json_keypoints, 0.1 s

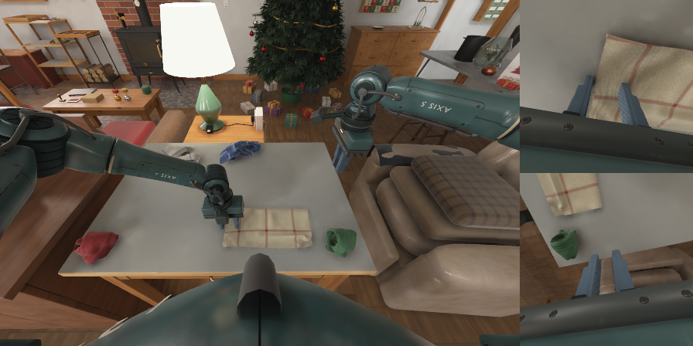R 490 -213 972, 0 0 -100, 100 1 0, 18. L 423 97 774, -1 -6 -100, 1 -100 6, 37. Base. Head 0 45. Camera 111 0 1321, 71 0 -71, 0 -100 0
{"right": {"points": [489.7, -212.8, 1091.8, 470.8, -213.2, 971.8, 508.5, -212.9, 971.8]}, "left": {"points": [424.2, 104.0, 894.2, 423.7, 68.9, 776.0, 423.2, 125.6, 772.8]}, "base": [0.0, 0.0, 0.000], "head": [-0.001, 0.786]}

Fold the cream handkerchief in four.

{"left": {"points": [424.0, 103.9, 892.0, 423.7, 68.9, 773.7, 423.2, 125.6, 770.6]}, "base": [0.0, 0.1, 0.000]}
